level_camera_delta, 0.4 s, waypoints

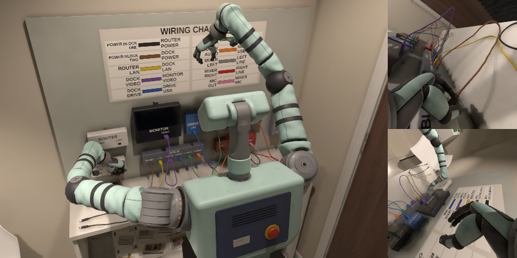R 52 301 1118, 13 84 53, -98 19 -6, 31, tips 13 17 105, 17 61 105, 4 61 105. L -349 835 1073, -11 96 26, -92 0 -38, 0, tips 17 -30 90, 16 -46 91, 5 -38 52. Base. Camera 921, 0 48 88, 100 -1 0

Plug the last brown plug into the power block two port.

R500500501500500500500t500499499i500500500 L499499501500500500500t499485491i503515489m500500500
